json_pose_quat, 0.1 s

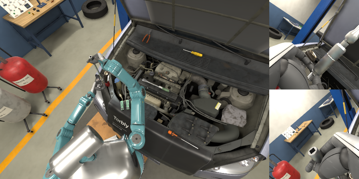R 582 -141 1415, 38 87 -31, 89 -44 -14, 0, tips 9 55 117, 19 37 118, 6 46 60. L 603 -169 1096, -3 -99 -14, -100 4 -7, 2, tips 18 -34 106, 19 -57 108, 7 -45 63. Base. Camera -35 -241 2006, 46 -13 -88, -38 -92 -7
{"right": {"position": [0.582, -0.141, 1.415], "rotation": [0.358, -0.709, -0.392, -0.464], "gripper": 0.000, "thumb": [0.009, 0.055, 0.117], "index": [0.019, 0.037, 0.118], "middle": [0.006, 0.046, 0.060]}, "left": {"position": [0.603, -0.169, 1.096], "rotation": [0.453, 0.507, -0.560, 0.473], "gripper": 0.002, "thumb": [0.018, -0.034, 0.106], "index": [0.019, -0.057, 0.108], "middle": [0.007, -0.045, 0.063]}, "base": [0.000, 0.000, 0.000]}

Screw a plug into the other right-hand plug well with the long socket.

{"right": {"position": [0.582, -0.141, 1.416], "rotation": [0.359, -0.706, -0.392, -0.467], "thumb": [0.020, 0.079, 0.100], "index": [0.023, 0.025, 0.109], "middle": [0.006, 0.045, 0.063]}, "left": {"position": [0.603, -0.169, 1.094], "rotation": [0.452, 0.509, -0.561, 0.471], "gripper": 0.000, "thumb": [0.020, -0.040, 0.103], "index": [0.020, -0.050, 0.105]}}
